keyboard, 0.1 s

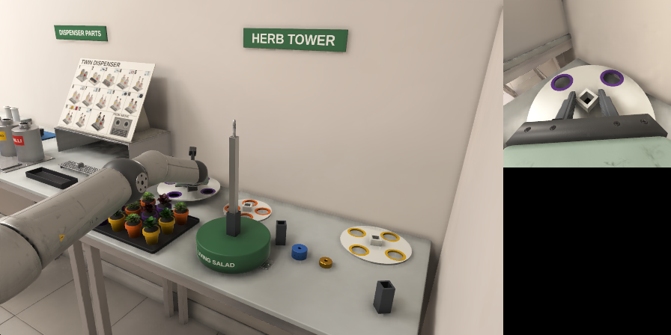R -220 516 1200, -25 50 83, 96 0 28, 42. Base. Camera 560, 1 35 94, 100 -2 0

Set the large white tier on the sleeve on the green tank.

> d1 r11 s3 x10
